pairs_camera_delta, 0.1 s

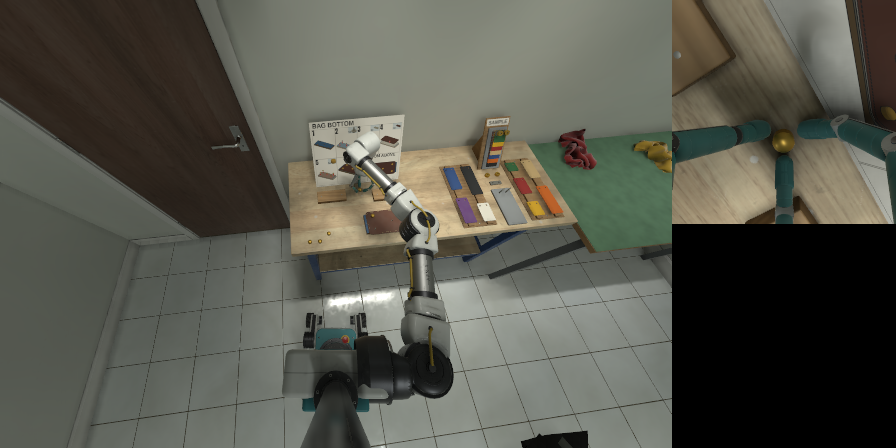R 120 -175 1116, 0 44 90, 81 -53 26, 25, tips 0 -19 200, 16 10 200, -16 10 199. Base. Camera 1781, 0 -44 -90

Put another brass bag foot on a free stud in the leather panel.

position x=+0 y=+0 z=+1 rotation rx=-0.1 ry=+0.0 rz=+0.0 grip=-10 thumb thumb_x=+0 thumb_y=+5 thumb_z=+0 index index_x=-5 index_y=-3 index_z=+0 middle middle_x=+3 middle_y=-2 middle_z=+1 | base forward=+0 left=+0 turn_left=+0.0
